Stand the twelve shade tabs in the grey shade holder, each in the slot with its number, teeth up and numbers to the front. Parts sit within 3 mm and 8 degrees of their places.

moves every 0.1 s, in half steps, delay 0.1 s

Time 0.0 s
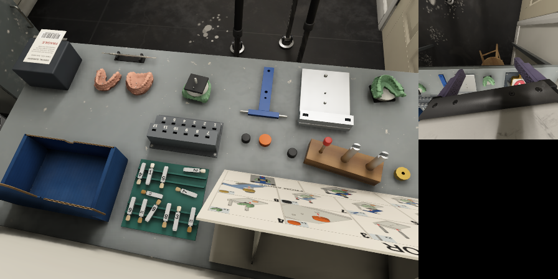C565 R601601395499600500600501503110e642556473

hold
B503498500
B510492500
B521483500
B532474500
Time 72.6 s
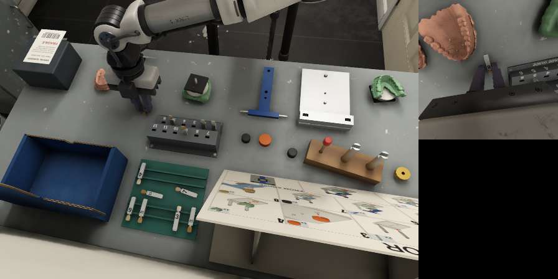C565 R444652344497599487598501480017e534571355

R504502500520500496500
R502500500528500494500
R500496502534500493500
R500492502538498493500
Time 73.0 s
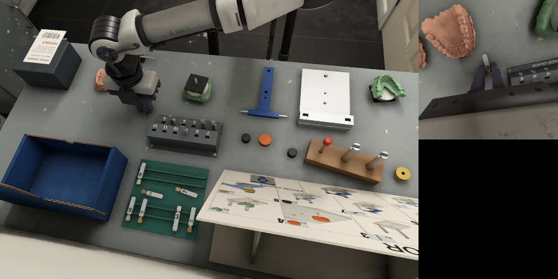C565 R445652344501600504598500480015e532575355

R500492502540498493500
R500494502540500491500
R500496504540500493500
R500498502540500493500
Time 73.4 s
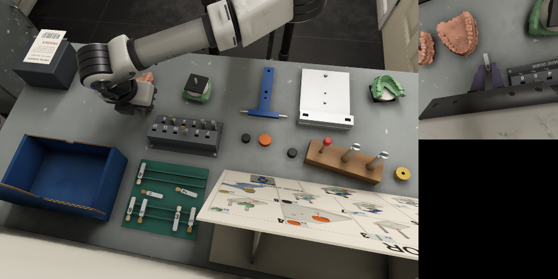C565 R445650344506595531598501481015e526581354

R500500500538500493500
R500500502538500491500
R500498502532500494500
R500500500524500496500
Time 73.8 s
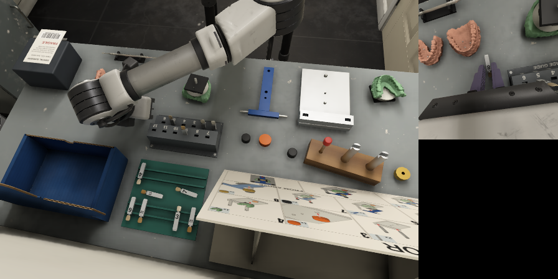C565 R445650345510583555598501481015e518587354

R500500500514500498500
hold
hold
hold
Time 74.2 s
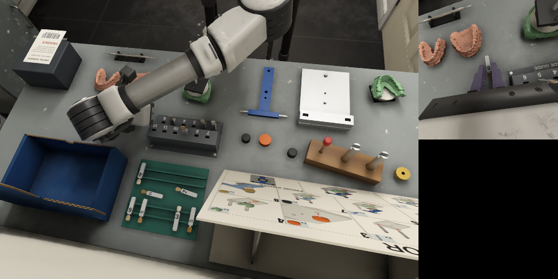C565 R445650345511579560598501481015e516589354

R500500498500500500485
hold
R500500500
hold
hold
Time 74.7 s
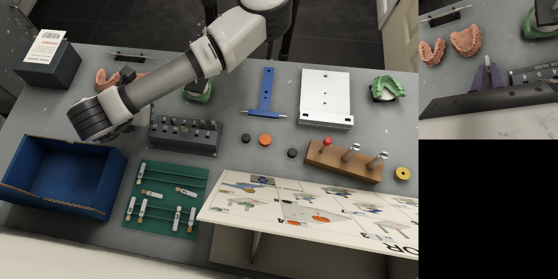C565 R445650344511579560598501481008e516589354

hold
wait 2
R500488500
R504474498496500500500
R514464492486500502500
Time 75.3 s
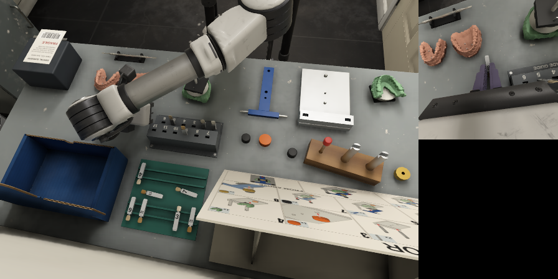C565 R445648344511580559598501481008e517588354

R528464486474500504500
R538466481466500507500
R544470477462498507500
R546470475460498507500
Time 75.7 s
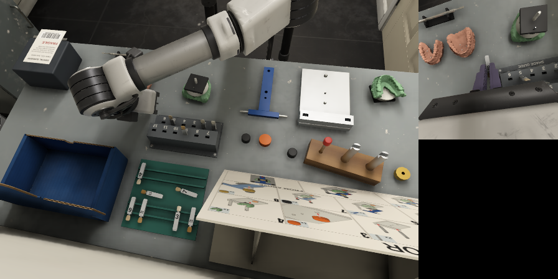C565 R452641341507591541598501482008e529579354

R546470473460500507500
R546468473460500509500
R544468471460500509500
R544468471460500509500
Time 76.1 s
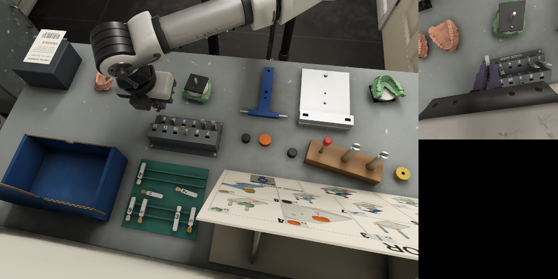C565 R461635335501599514598501482008e545569358

R540470473460500507500
R536472473460500507500
R534474475460500507500
R532478476460500507500
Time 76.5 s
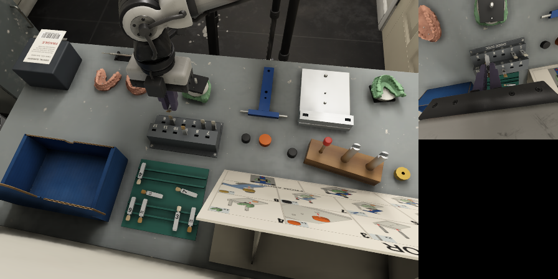C565 R468629330496599486598501482008e556562363

R528482478460500509500
R524486478460500509500
R524492478460500509500
R522496480460498507500
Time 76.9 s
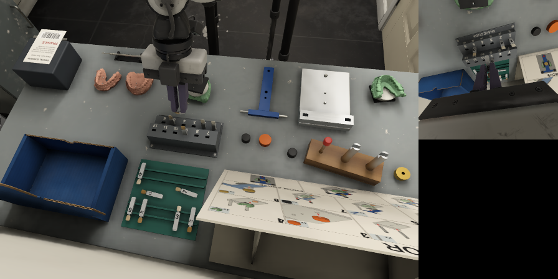C565 R473626325491591459598502481008e565558369

R520502482460498507500
R518506482460500507500
R518512482460500509500
R516516484460500509500
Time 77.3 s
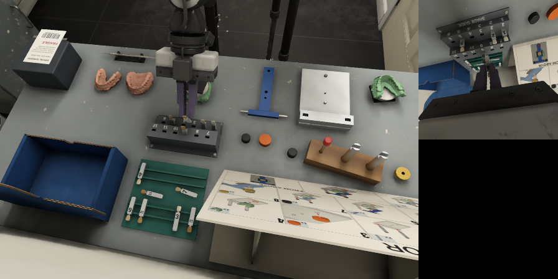C565 R477627322487576436598502482008e571558372

R514518486464500507500
R512518490472500504500
R508518492484500502500
R504514496492500502500
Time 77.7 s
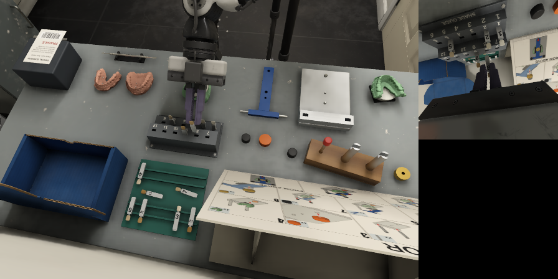C565 R479631320484561423598502482008e574565372

R502508498
hold
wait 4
R498502500
R498504500
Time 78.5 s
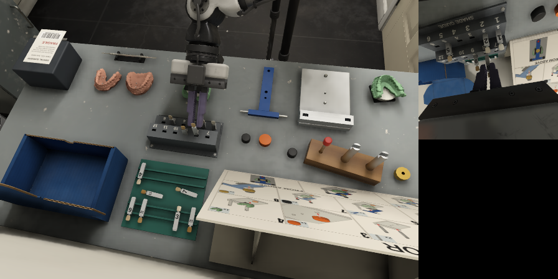C565 R479632319484560422598503482008e574566372

R500506500
R500508500
R500510500
R500510500
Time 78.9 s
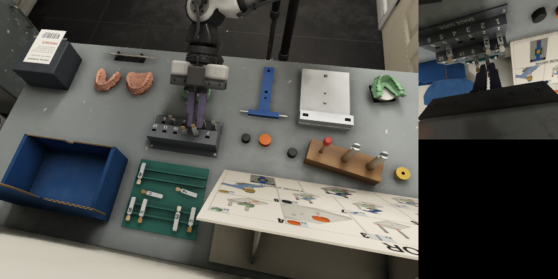C565 R479633319484560422598503482008e574567371

R500512500
R500514500
R500514500
R500512500
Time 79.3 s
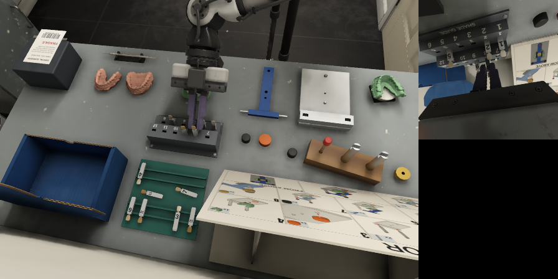C565 R479635320484561422598503482008e573569371

hold
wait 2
R500500500500500500510
R500500500500500500507
hold
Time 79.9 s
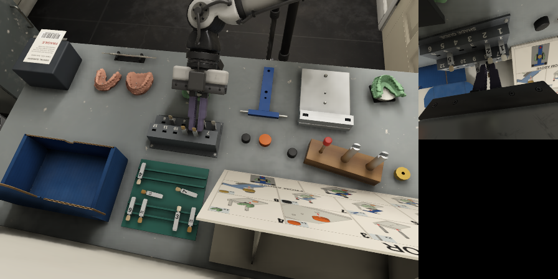C565 R479637320484560422598503482008e573569371

hold
hold
hold
R502496504
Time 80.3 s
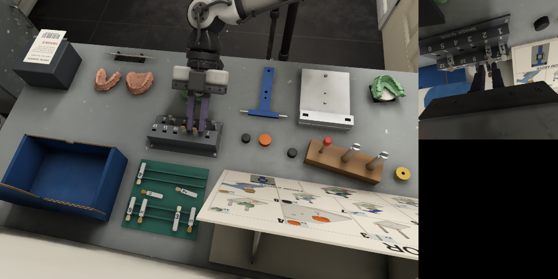C565 R479637320484560422598503482015e573569371

R502488512
R498468510506500498500
R488442498514500496500
R472432472522500496500
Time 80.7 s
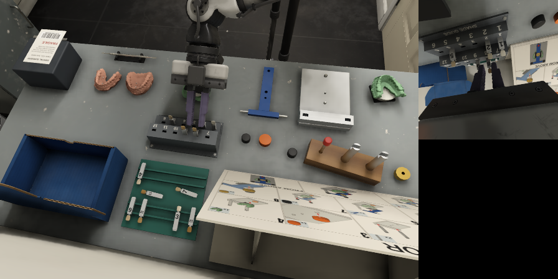C565 R479631321485564425598502482015e573564372

R453442445528500496500
R441468423530500496500
R437496411528500494500
R439524411524500494500e417530451
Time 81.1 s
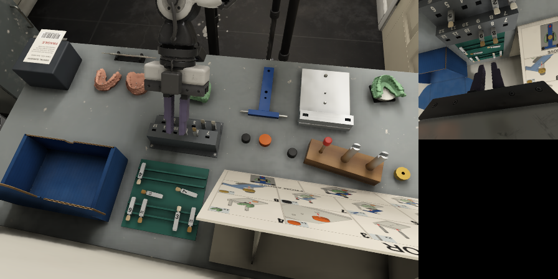C565 R468624307487578438598501482015e560557367

R443542411522500496500
R447556415522500496500
R451562417522500496500
R453564423522500496500
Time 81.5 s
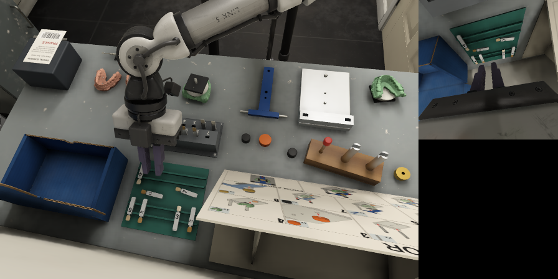C565 R457633290490587452598501482015e543567358

R457562429522500496500
R467554444518500496500
R481542464512500496500
R494528482
